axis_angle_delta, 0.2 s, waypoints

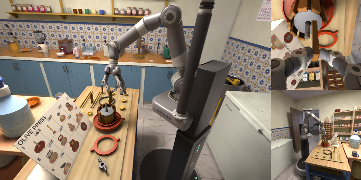R 381 338 289, -24 32 -92, -86 -51 5, 6, tips 0 -16 175, 30 95 176, 0 14 177, -30 95 176. Base. Camera -355 738 758, 66 -56 -49, -63 -77 3

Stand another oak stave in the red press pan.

position: -4.0 0.9 -1.1; rotation: -0.06 0.16 -0.99 3.3; gripper: 0.0; thumb: 0.0 1.4 -0.6; index: 0.0 0.0 0.0; middle: 0.0 -2.2 -1.0; ring: 0.0 0.0 0.0
base: 0.0 0.0 0.0
